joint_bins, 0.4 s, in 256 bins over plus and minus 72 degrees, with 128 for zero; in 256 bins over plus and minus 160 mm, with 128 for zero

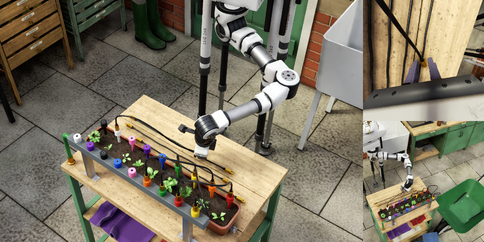R joints -61 84 91 96 79 96 41, 703 78 869, -26 -18 -95, -93 -21 29, 24. Torso joints 640. Base. Camera 1743 504 2199, -63 -30 -72, -43 90 -1

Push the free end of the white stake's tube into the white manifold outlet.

128 128 128 128 128 128 128 0 128 128 128 128
